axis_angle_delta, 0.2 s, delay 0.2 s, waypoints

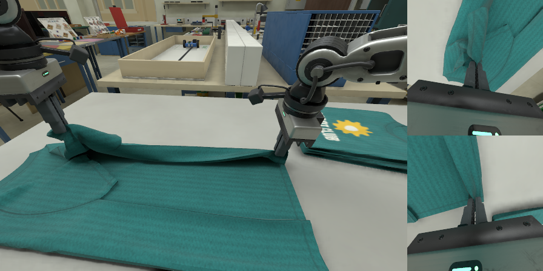R 460 -143 856, 17 1 -98, 98 0 17, 5. L 401 338 930, 2 1 -100, -96 -28 -2, 3. Base. Head 6 36. Camera 127 9 1123, 81 8 -58, 10 -100 0

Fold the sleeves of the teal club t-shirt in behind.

right position: -1.2 0.1 -1.2; rotation: -0.36 -0.93 0.05 0.9; gripper: 0.4
left position: -4.0 -0.4 -4.0; rotation: -0.14 0.10 0.98 7.3; gripper: 0.3
base: 0.0 0.0 0.0
head: 0.1 0.2
